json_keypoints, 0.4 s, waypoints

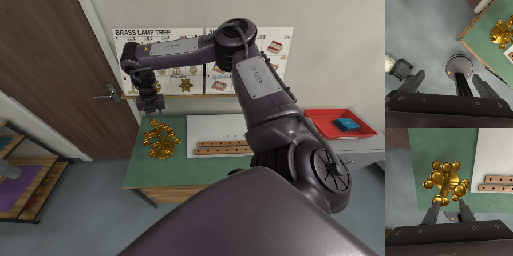R 566 -182 310, 0 0 -100, -49 -87 0, 44. L 416 233 502, 0 0 -100, 0 -100 0, 110. Base. Head -39 50. Camera 118 -47 756, 50 -40 -77, -62 -78 0
{"right": {"points": [565.2, -181.9, 430.3, 581.6, -153.8, 310.5, 549.9, -209.6, 310.2]}, "left": {"points": [416.4, 233.3, 622.2, 416.0, 168.3, 502.2, 416.1, 298.3, 502.2]}, "base": [0.0, 0.0, 0.000], "head": [-0.674, 0.872]}

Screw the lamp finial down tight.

{"right": {"points": [497.4, -207.7, 432.9, 507.5, -177.0, 313.0, 487.9, -238.1, 312.9]}, "left": {"points": [415.1, 231.9, 622.3, 414.9, 167.1, 502.2, 415.0, 297.1, 502.4]}}
